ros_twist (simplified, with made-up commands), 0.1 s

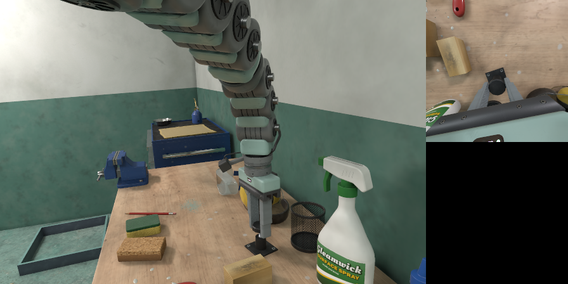R 500 419 60, 0 0 -100, -35 94 0, 40. Base. Camera 379 -201 434, 3 97 -23, 100 -5 -7

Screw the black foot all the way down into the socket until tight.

twist: {linear: {x: 0.005, y: -0.006, z: 0.000}, angular: {x: 0.00, y: 0.00, z: -2.09}}
gripper: {position: 0.031}
cmd_vel: {linear: {x: 0.000, y: 0.000}, angular: {z: 0.00}}
